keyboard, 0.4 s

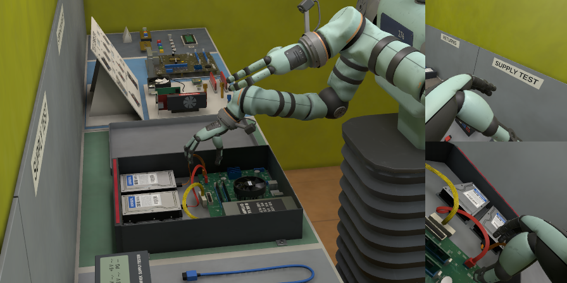R -42 816 1692, -14 99 -2, -98 -14 -15, 59, tips 13 3 105, 18 74 105, 3 75 105. L 45 410 1201, -82 45 35, 41 4 91, 81, tips 13 10 103, 18 -89 104, 3 -89 105. Base. Camera 898, -1 41 91, 100 2 0

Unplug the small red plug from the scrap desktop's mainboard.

R> d4 f43 s1 i1 l3 x13 thumb 0 6 0 index 0 -7 0 middle 0 -7 0
